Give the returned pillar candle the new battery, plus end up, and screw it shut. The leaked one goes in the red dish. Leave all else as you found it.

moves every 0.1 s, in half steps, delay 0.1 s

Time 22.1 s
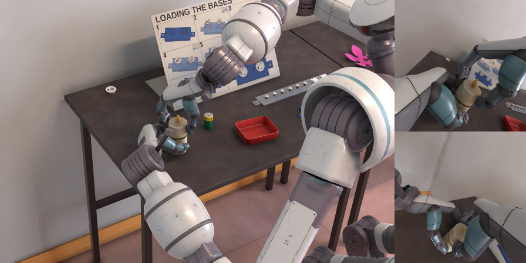C538 R494787619501600502406500534047t521525653i530593654m506591654e587722703 L493801618566550555564500423047t521474653i530408655m506406655e542823489

R504500499496416499500t503514498
R502500500496424499500
R501500498496430499500t503513498
R501500498495432497500t503512498
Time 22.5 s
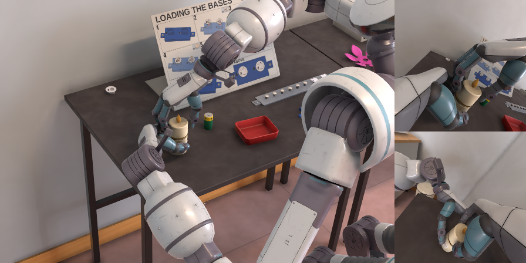C538 R494787619499600502404500471046t521525653i529593654m505591655e597725712 L493801618566550555564500423047t521475653i530408655m506406655e542823489

R501500498495434497500e503530503
R501500498497434497500t503511498i500489498m501495498
R501498498498434499500t502510499i500491499m501496499e482574484
R500498498498440499500t501505500i500496500m500498500e476584477
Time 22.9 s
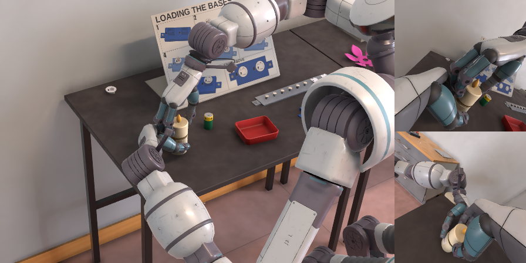C538 R494787620499600501430500428046t521525653i529592654m505590654e598731712 L493801618566550555564500423047t521475653i530408655m506406655e542823489

R502500500499448496500t500501500i500501500m500501500
R501500498499462496500t500501500
R501498498499480496500t501500500i500501500m500501500
R501500498500510498500t501500500i500501500m500501500
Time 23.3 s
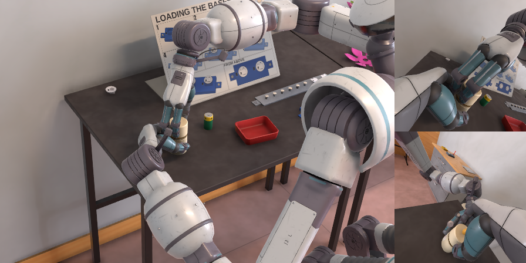C538 R494787620499600500462500407049t520523653i529593654m505591654e593744708 L493801618566550555564500423047t522474653i530408655m506406655e542823489

R502500500500542500500t501499499i500503500m500503500
R502500500500560500500t501495499i500506500m500507500e527458526
R501500498500568500500t501493500i500506500m500508500 L500500500
R500500498500572500500t501495500m500505500e518466516
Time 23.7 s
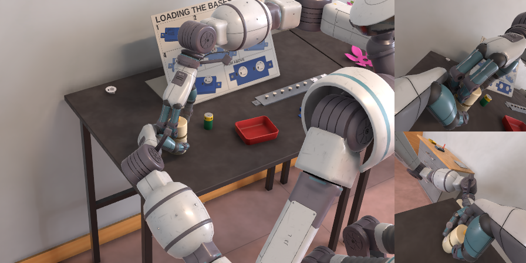C538 R494787619500600500442500418054t521521653i529596654m505595655e596739711 L493801618567550555564500423047t522474653i530408655m506406655e542823489

R500500498498572500500i501501500
R500500500498572500500
R500500500500572502500
R498500499500576502500
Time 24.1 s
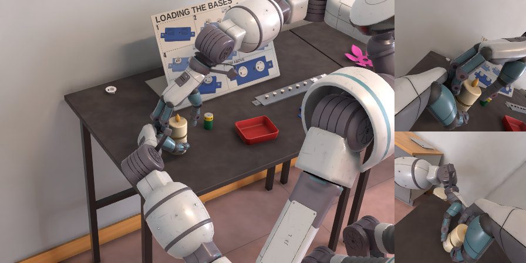C538 R494787619501600500409501459063t521516653i530600655m505600655e598733713 L493801618567550555564500423047t522474653i530408655m506406655e542823489

R498500499500584500500m501500500e464484472
R498500499502590500500
R496500501502598501500e436486439
R496500499502606501500
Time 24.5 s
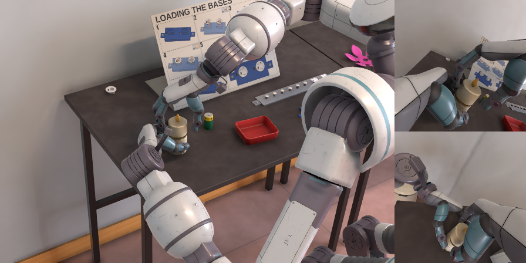C538 R494787619501600499402501518063t521516653i530600655m506600655e591730707 L493801618567550555564500423047t522474653i530408655m506406655e541823489

R496500501502610500500e422500414
R496500499504612499500e422482406 Li499518497m501509498
R496498501506612499500e429450404
R496498501504608499500t500502500i500498500m499498500e438444404
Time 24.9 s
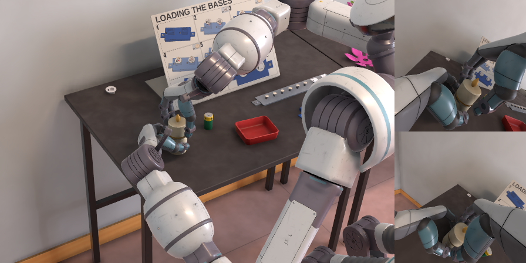C538 R494788619500600498445502583063t521516653i530600655m506600655e576729691 L493801618567550555564500423047t522474653i530408655m506406655e541823489

R498498500504588499500t500505500i500495500m499495500e458460428
R499498502504564499500e470468444
R499500502502536500500t500505500i500495500m500495500
Rt500504500i500495500m500495500e495484487
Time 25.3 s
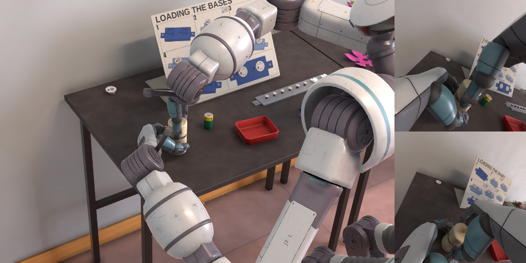C538 R493788619500600500507501600056t522520653i530596655m505596654e567720676 L493801618567550555564500423047t522474653i529408655m506406655e541823489

Ri500495500m500495500
Rt500503500i500501500
R500500500501496498500i500497500m500499500
R500500500500472498500t501513498i499491498m501496498
